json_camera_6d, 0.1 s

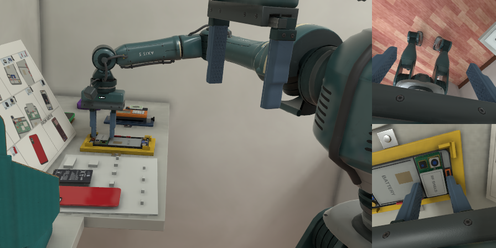R -231 23 1105, -8 95 31, -100 -7 -5, 39. L 65 -48 478, -8 95 31, -44 -31 84, 110. Camera 421, 8 -95 -31
{"right": {"position": [-0.231, 0.023, 1.105], "rotation": [0.025, 0.314, -0.949, -0.996, -0.068, -0.049], "gripper": 0.039}, "left": {"position": [0.065, -0.048, 0.478], "rotation": [-0.893, 0.073, -0.445, -0.444, -0.315, 0.839], "gripper": 0.110}}

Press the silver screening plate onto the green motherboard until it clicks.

{"right": {"position": [-0.231, 0.022, 1.105], "rotation": [0.026, 0.315, -0.949, -0.996, -0.069, -0.050], "gripper": 0.039}, "left": {"position": [0.065, -0.048, 0.478], "rotation": [-0.893, 0.073, -0.444, -0.443, -0.315, 0.839], "gripper": 0.110}}
